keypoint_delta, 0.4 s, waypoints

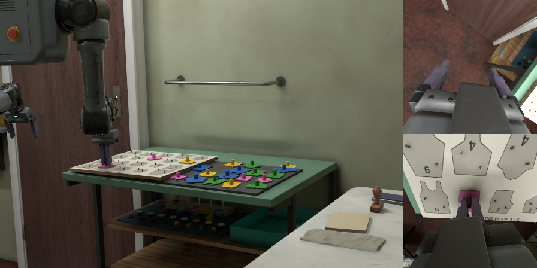R -381 454 2242, 0 100 0, 95 0 -30, 12. L -757 372 2449, 6 91 42, 99 0 -13, 94. Base. Camera 503, 0 16 99, 100 3 0

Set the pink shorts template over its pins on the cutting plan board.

R500502500483500506517500495 L500500500 B500500500
